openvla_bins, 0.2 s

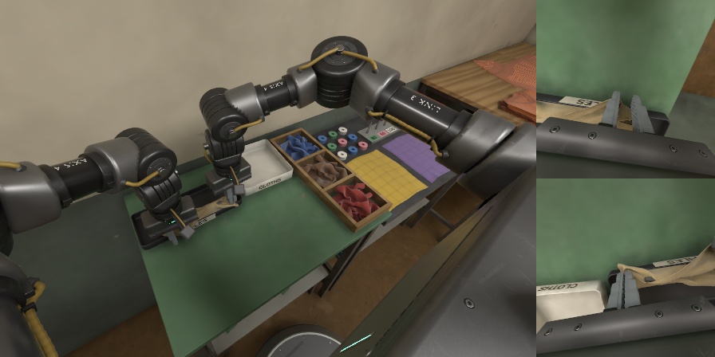R -105 56 692, -4 67 74, -80 42 -42, 2. L -229 153 627, -4 67 74, -85 36 -38, 20. Base. Camera 615, 5 -67 -74

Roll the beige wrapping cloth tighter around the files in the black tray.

128 128 128 128 128 128 10 126 119 119 127 135 136 55 128 128 128
